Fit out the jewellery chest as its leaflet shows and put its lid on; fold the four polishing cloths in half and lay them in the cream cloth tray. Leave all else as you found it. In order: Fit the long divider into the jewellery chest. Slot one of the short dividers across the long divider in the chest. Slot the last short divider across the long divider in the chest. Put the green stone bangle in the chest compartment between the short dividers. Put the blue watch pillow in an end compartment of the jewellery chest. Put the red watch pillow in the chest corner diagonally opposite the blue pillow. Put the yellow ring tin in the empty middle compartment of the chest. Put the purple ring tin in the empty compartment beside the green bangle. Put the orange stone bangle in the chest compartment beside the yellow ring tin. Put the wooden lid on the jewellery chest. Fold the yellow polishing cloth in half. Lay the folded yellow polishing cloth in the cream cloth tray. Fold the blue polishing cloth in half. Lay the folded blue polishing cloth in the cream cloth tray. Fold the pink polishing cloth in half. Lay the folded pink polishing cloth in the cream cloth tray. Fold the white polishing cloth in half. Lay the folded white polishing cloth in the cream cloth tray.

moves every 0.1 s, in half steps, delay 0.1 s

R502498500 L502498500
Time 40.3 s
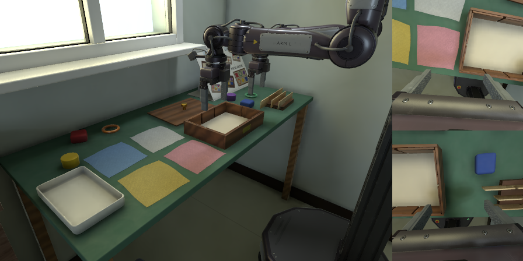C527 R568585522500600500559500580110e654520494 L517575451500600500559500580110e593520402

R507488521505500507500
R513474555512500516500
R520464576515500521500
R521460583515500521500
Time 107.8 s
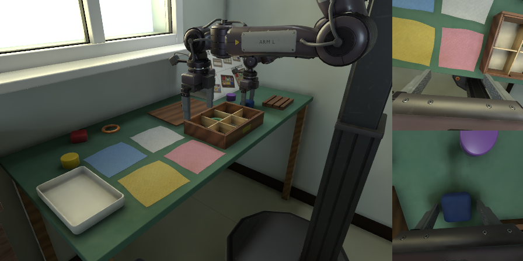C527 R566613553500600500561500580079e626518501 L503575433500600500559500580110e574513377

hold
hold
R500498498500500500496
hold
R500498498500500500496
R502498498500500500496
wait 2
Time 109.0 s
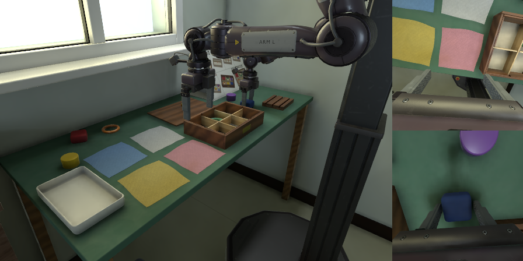C527 R566613553500600500561500580066e626518501 L503575433500600500559500580110e574513377

hold
R500498498500500500496
hold
R502498498500500500496
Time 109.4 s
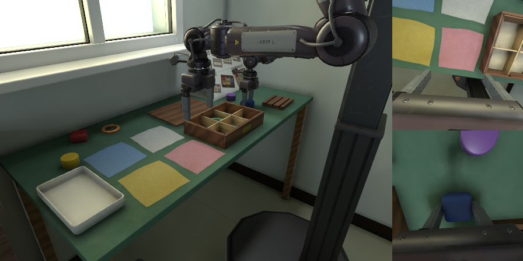C527 R566613553500600500561500580058e626518501 L503575433500600500559500580110e574513377

hold
R500500498500500500496
R500500498500500500505
hold
hold
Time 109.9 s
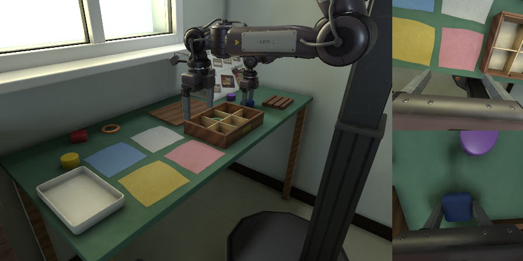C527 R566613553500600500561500580057e626518501 L503575433500600500559500580110e574513377

R500470498
R500438498
R500426498
R501430496
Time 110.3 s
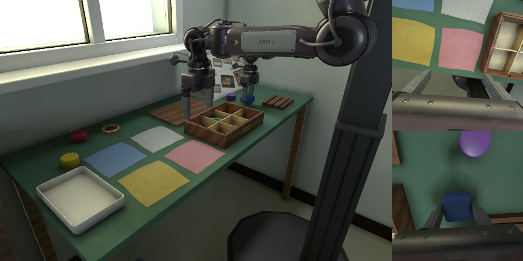C527 R566605553500600500561500580057e627518498 L503575433500600500559500580110e574513377

R498442486
R495456471
R492476452500502500500
R488492437
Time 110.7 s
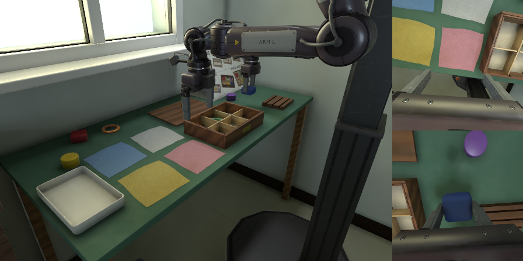C527 R565594548500600500561500579057e627519491 L503575433500600500559500580110e574513377

R487498429500502500500
R487498429500502500500
R487500429500502500500
R485500431500502500500
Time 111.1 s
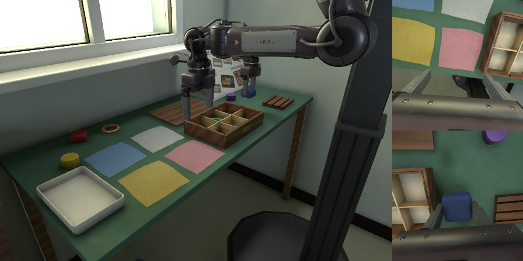C527 R562593533500600500562500578057e632518485 L503575433500600500559500580110e574513377

R485500431
R487500429500502500500
R487498429500502502500
R487500429498502502500
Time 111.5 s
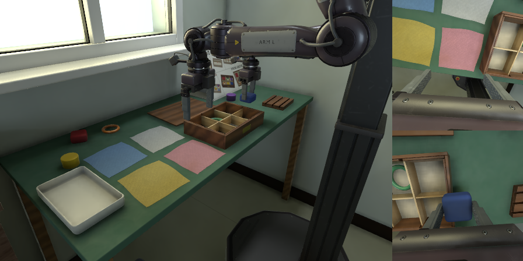C527 R559593518500600501563499577057e638517484 L503575433500600500559500580110e574513377

R487500431500502500500
R487504433500502500500
R488516447
R492526462e494502521
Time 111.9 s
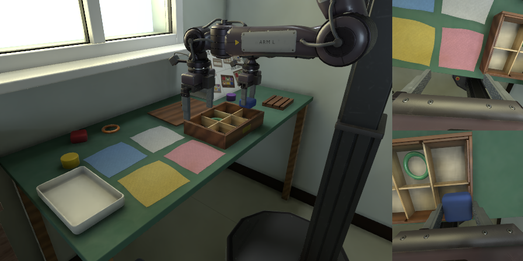C527 R556594503500600500564500576057e641516486 L503575433500600500559500580110e574513377

R497518481500502500500
R501506494
hold
hold
hold
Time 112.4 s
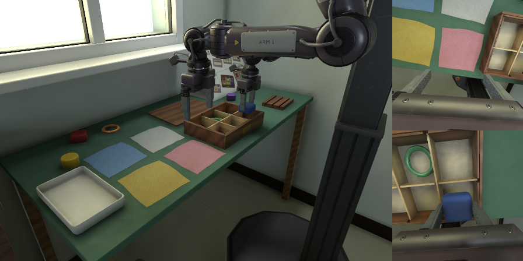C527 R555598500500600500565500576057e640516489 L503575433500600500559500580110e574513377

hold
R502500500
hold
R502498500
R502498500
hold
R502502498
R502512498
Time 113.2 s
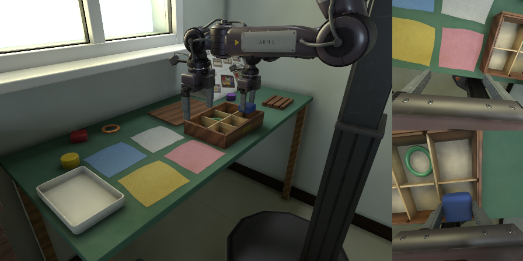C527 R555598500500600500565500576057e640516489 L503575433500600500559500580110e574513377

R502522500
R502530500
R500532500
R502532498
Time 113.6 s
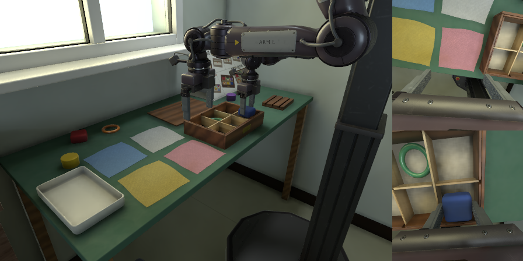C527 R555603500500600500565500576057e639517491 L503575433500600500559500580110e574513377

R502530500
R502524500
R502520498
R500516498
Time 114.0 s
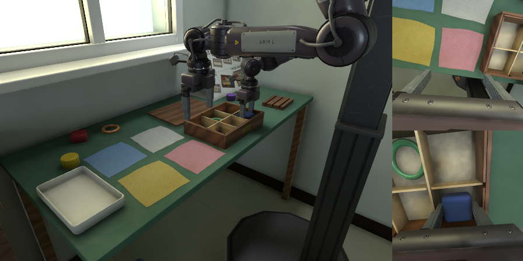C527 R555609500500600500565500576057e637517492 L503575433500600500559500580110e574513377

R500510498
R500504498
R502502498
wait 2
R502502500500500500510
R502502498500500500505
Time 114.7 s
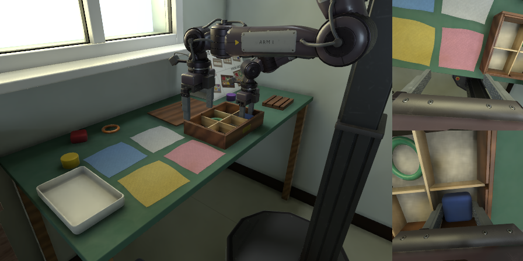C527 R555611500500600500565500576057e636517493 L503575433500600500559500580110e574513377

hold
hold
hold
hold
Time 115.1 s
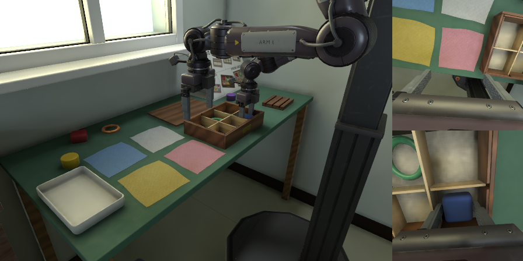C527 R555612500500600500565500576062e636517493 L503575433500600500559500580110e574513377

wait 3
R502482500
R502464500
R502458500
R502460498
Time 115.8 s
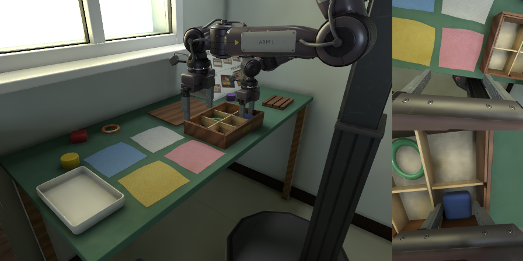C527 R555608500500600500565500576062e637517492 L503575433500600500559500580110e574513377

R500460498
R500462500
R502476500
hold
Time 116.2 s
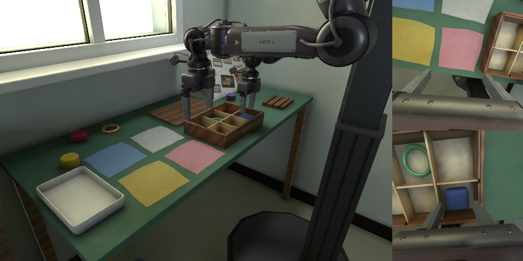C527 R555600500500600500565500576062e640516489 L503575433500600500559500580110e574513377

hold
R500500498
hold
hold
R511496532501496504500 L464508496507508505497
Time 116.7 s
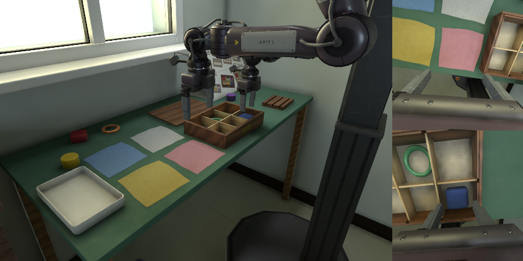C527 R555598500500600500565500576062e640516489 L503575433500600500559500580110e574513377

R518496562503494507500 L436516493513512510500
R515498547503496505500 L456512495509508508500
R505498517 L486504498
hold
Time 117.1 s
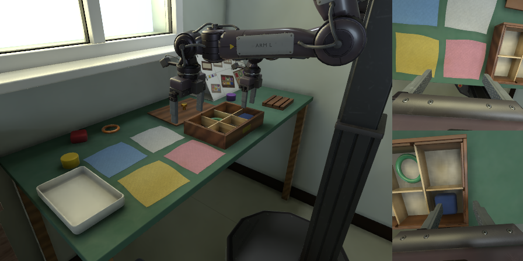C527 R557598509497600502563501578062e642516489 L494578432496600506564498577107e576515386

hold
R506498515502498500503 L483504495504504503497e494504513
R514496551503494505500 L448512493511512508500e487510542
R517496558503494505500 L444514493513512510500
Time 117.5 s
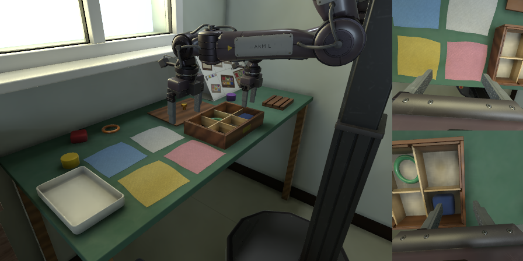C527 R558598512497600503562500579062e642515490 L491579431494600508566498575104e575515387

R510498528 L472506499
R503500505 Le487504496
hold
R505498507502500502500 L491502492502502502497e481506493
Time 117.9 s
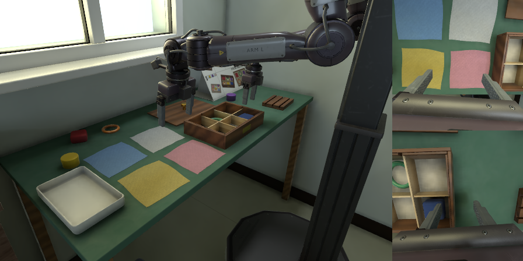C527 R560598518495600503560500580065e643515490 L485580432491599513569497572104e573516392

R512496538503496505500e504498511 L459510493507508505500e464510510
R519496568503492507503e504498513 L430518493514514511500e451512526
R521496583505492507500 L420520495516516513497
R523494581505492507505 L420520493516516513493
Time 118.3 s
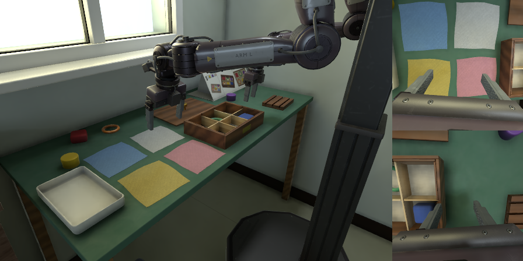C527 R563597528491599505557501582065e644515491 L474583430487597521574496567098e566518394

R523492579505492507500 L419518489516516513500
R524494577505492507507 L421516489516516513497
R523494579505492507500 L421516489516516515500
R523494581505492507500 L420518491516518515497
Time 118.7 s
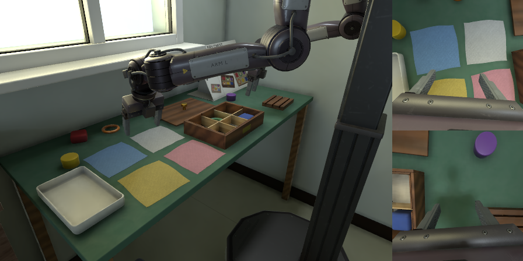C527 R568596546485599508552501585072e645514495 L456587429482592534583496556091e551520397

R523494581505492507500 L420520491516518513500
R521494579505492509503 L421518489516516513497
R521494579505492509500 L423518489514516512500
R521492570505494507500 L433514491512514512500
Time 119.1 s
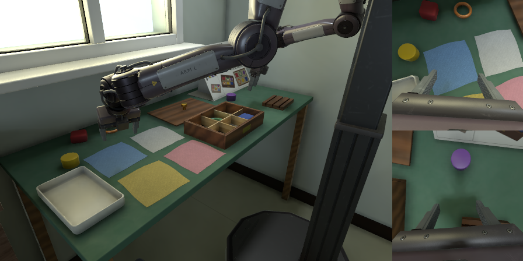C527 R572595564479597510546501589075e644513502 L438592427478585548590498544085e532518393

R514496539 L464506494
hold
L504500499502500500500
hold
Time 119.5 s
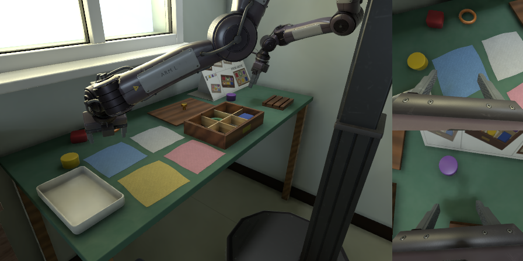C527 R574594571477597511544500590075e644512507 L431593426477582552592500540085e521514391

hold
hold
hold
L504498501
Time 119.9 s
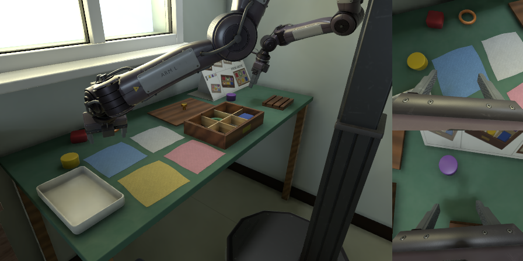C527 R574594571477597511545500590075e644512507 L431594426477582553592500540085e520513391

R500500498
L504498501
hold
hold
hold
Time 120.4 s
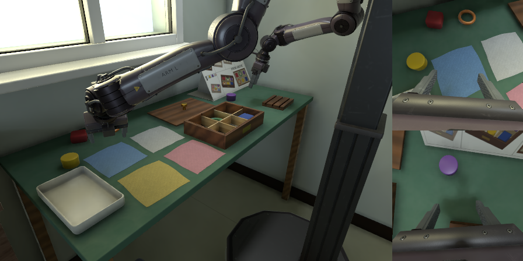C527 R574595571477597511545500590075e643512507 L431593426477582553592500540085e521514391

B505502500
B515506500
B527511500
B536514500
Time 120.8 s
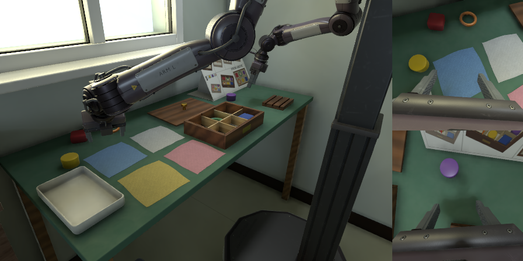C527 R571594572476596511545500589075e641512508 L428593427477581553592500540085e518514392

R492500501 B541516500
B539516500
B532513499
B521508499
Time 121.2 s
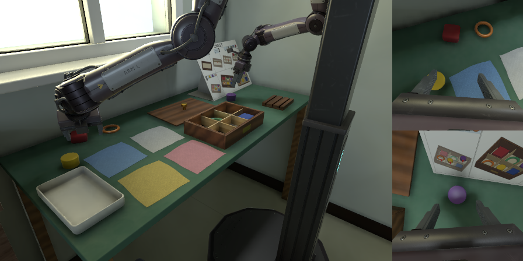C527 R551595577477597511545500589075e623512513 L408594433478582553592499540085e500513396

B508503500
hold
hold
hold
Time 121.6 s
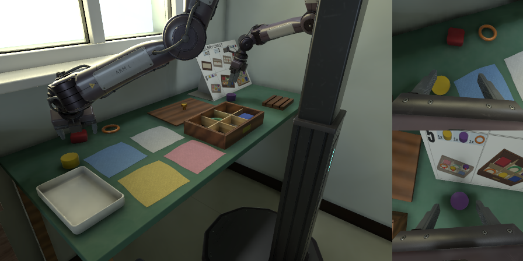C527 R549594577477597512545500589075e618512514 L406593433477582553592500540085e496514398

hold
hold
hold
hold
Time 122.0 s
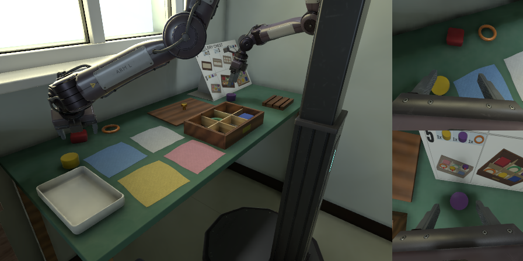C527 R549595578477597511545500589075e618512514 L406594433477582553592500540085e495513398

hold
hold
hold
R500498500 L500498500
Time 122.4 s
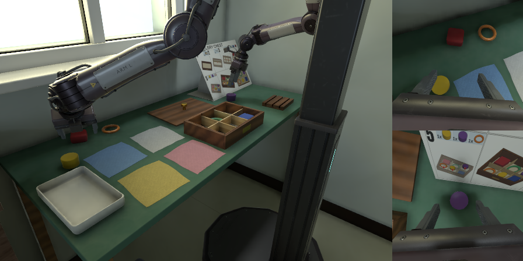C527 R549594578477597511545500589075e618512514 L406593433477582553592500540085e495514398

Re498510502 Le500510502
Re498518500 Le504520501
Re500524500 Le506526501
Re498526500 Le506528503
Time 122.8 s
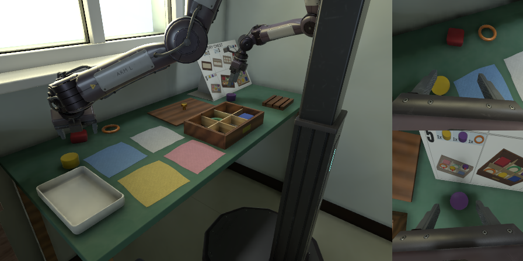C527 R549594578477597512545500589075e618514514 L405593433477582553592500540085e496516398

Re496532499 Le503534505
Re496538501 L500496500e503538505
Re494540501 Le503540505
Re491542503 Le501540504
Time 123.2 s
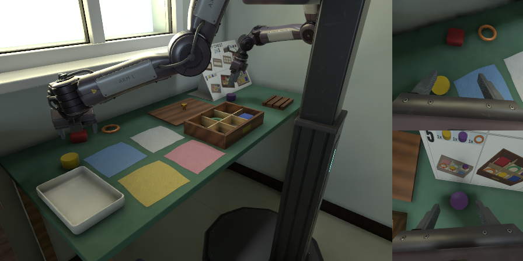C527 R549594578477597512545500589075e618521513 L405593433477582553592500540085e497523398

Re491544505 Le499540506
Re489544506 Le497540508
Re487544508 Le495540507
R500498500e486542512 Le493538507
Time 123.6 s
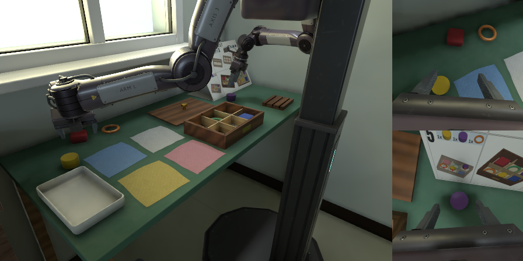C527 R549594578477597512545500589075e617530513 L405593433477582553592500540085e498532400

Re486538512 L502500498e493536507
Re488534512 Le493530507
Re491526515 Le491526505
Re505514521 Le491520505
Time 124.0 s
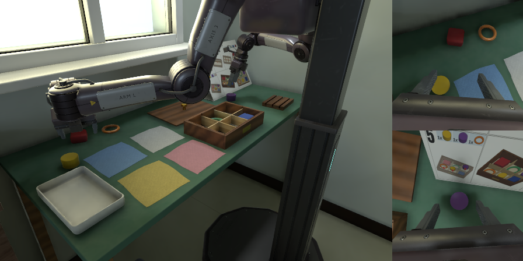C527 R549594578477597512545500589075e615539515 L406593433477582553592500540085e497541401

R502500498e516502527 Le493514503
R502502498e515498521 L502500500
Re506498511
hold
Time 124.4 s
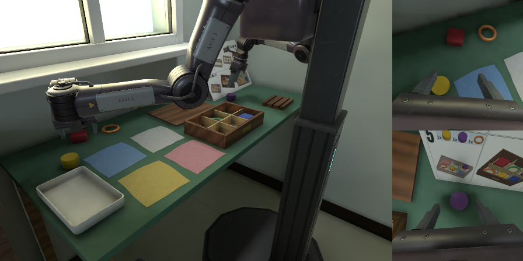C527 R549594578477597512545500589075e617541519 L406593433477582553592500540085e496544402

hold
hold
L489514516500502500500
L476528535
L471534542500502500500
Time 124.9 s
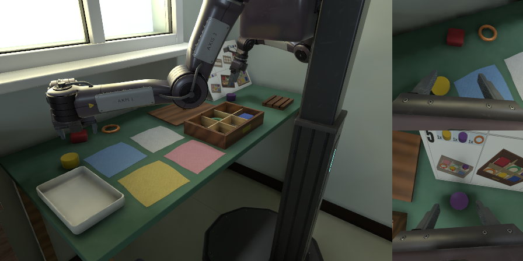C527 R549594578477597511545500589075e618540520 L405595435478582553592500539085e495544402

L471534542500504500500
L473532540
L473532540500502502500
L475530542
